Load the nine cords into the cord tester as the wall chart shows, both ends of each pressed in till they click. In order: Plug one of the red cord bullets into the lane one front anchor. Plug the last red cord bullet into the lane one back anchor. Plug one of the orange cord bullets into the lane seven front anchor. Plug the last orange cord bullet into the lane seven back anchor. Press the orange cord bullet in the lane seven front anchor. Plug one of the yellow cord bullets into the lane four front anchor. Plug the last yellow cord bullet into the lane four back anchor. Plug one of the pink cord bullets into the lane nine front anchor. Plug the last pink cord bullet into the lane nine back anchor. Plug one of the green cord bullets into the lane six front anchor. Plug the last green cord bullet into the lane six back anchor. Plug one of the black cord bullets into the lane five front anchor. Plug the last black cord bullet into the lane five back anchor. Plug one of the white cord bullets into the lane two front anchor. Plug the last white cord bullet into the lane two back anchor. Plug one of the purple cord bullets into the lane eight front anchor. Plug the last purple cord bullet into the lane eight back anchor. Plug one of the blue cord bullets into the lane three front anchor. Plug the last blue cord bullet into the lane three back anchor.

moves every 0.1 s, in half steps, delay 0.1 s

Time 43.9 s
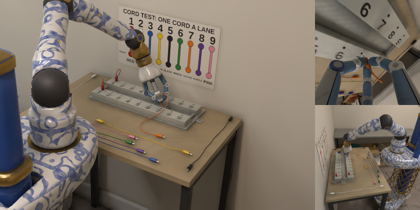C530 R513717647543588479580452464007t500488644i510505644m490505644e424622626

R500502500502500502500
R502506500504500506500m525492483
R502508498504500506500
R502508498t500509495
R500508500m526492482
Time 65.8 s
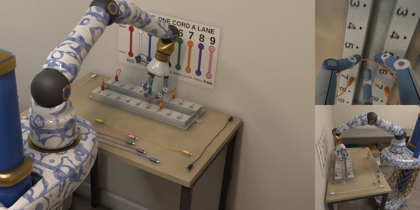C530 R503720662480597489571522567031t500477646i520512647m480511647e459624622

R490508492465474459500e415534537
R490512494469478465500e427540531
R492514494475482473500e447538524
R500514494485490484500
R508514494
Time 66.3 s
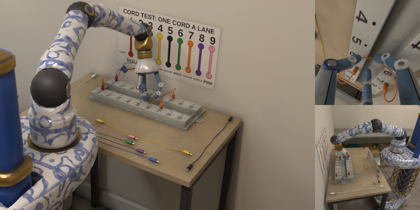C530 R502722659517590460563521575031t500477646i520512647m480511647e440632630

R516510491498500498500
R520504489
R522500487
R521500485
R522500487
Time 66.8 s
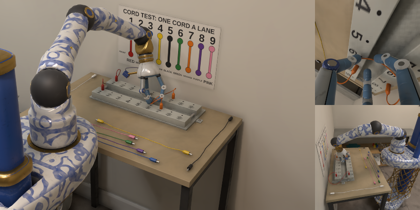C530 R506724657520588458563522575031t500477646i520512647m480511647e441634630

R522498487
R520498489
R516500491
R510500496
R502500498
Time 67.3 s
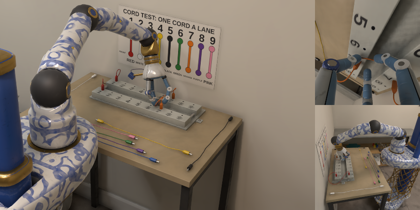C530 R511724654520588458563521575031t500477646i520512647m480511647e444634630

R492500502
R484500509
R478498513
R476498513
R484498509
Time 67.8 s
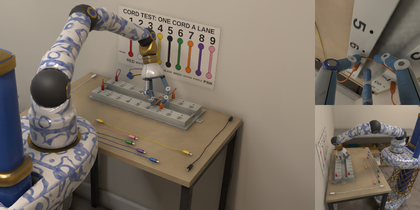C530 R509724655520588458563521575031t500477646i520512647m480511647e443634630

hold
hold
hold
R498480500t500501500i499499500m502499500
R498460502502494500500i498499499m502499499
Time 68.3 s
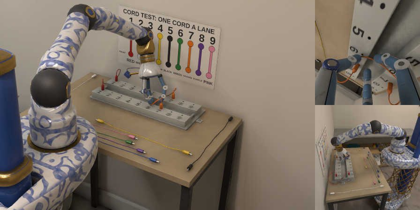C530 R507723656520588458563521575031t500477646i520512647m480511647e442634630

R498450500514472504500
R498450496528448505500t500502500i498499500m501499500
R496454492534434509500t500501500i499500500m501500500
R502460488532430513500
R509470482531430517500t500501500i499499500
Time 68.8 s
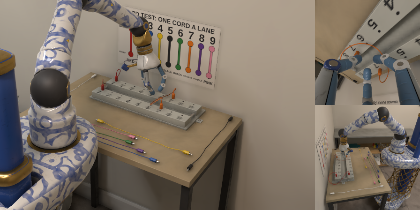C530 R506711656526596487527506596026t500479646i518511646m482510646e437612620

R515478475529430521500e581424409
R521484471527430525500e599450410
R527490469525430529500e609478418
R529498467521430531500e612504434
R529508469517436531500
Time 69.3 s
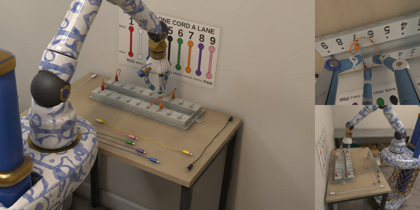C530 R510707650501598521464481591025t500480646i517510646m482511646e458595598

R521520477511458522500
R512528488504480512500
R504520496
R502508498
hold
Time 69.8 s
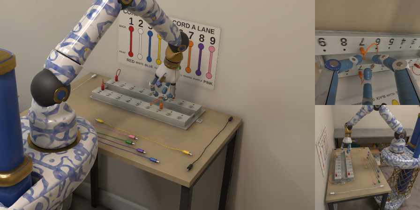C530 R513712646482595524445470578025t500480646i517510646m482511646e475600592

hold
R500518500
R500536500
R500542500
R500536498
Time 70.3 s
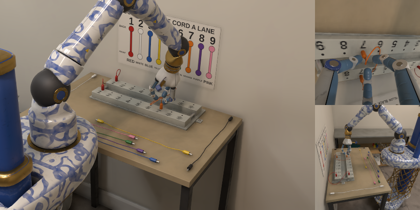C530 R513717646482595524445470578025t500480646i517510646m482511646e476602593

R500530498
R500524500
R498514500
hold
hold
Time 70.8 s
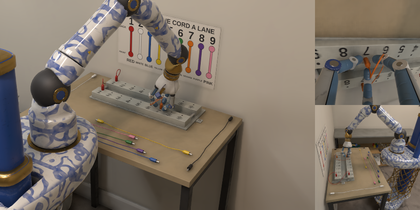C530 R513723646482595524445470578024t500480646i517510646m482511646e479606594

Rt500502500i498499500m501499500
Rt500504500i496498500m503498500
hold
Rt500504500i496498500m503498500
Rt500504500i496498500m503498500
Rt500504500i496498500m503498500
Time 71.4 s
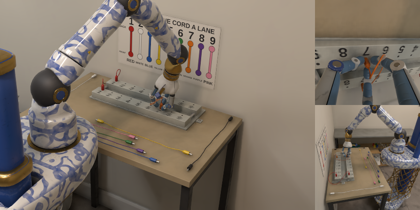C530 R513723646482595524445470578016t500485646i513508646m485509646e479606594

Rt500499500i496498500m504498500
Ri496498500m504498500
Ri501500500m504498500
Rt500504499i496497498m504498498
Rt500511495i487492491m512493492
Rt500513494i484491490m514492490
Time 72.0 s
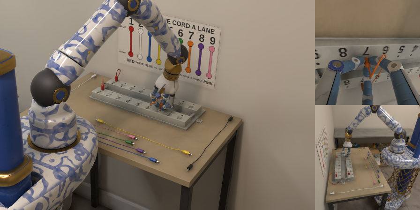C530 R513723646482595524445470578011t500485646i511506647m489506647e479606594

Rt500514493i482490488m516491489
Ri482490488m517490489
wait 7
R500496500
hold
hold
R498502500502530500500
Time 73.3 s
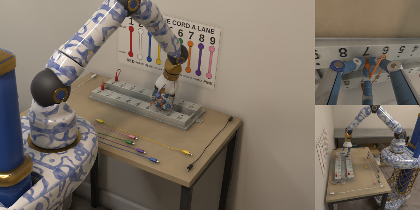C530 R513723646482595524445470578007t500487646i509505646m490506646e479606594

R496504500502558498500
R496504500500570498500t500514492i480491487m517490488
R496504500500570500500t500515491i479490486m518489487
R496504500500570500500t500517490i477489484m520487485
R496502502500570500500t500518490i475487482m522485483
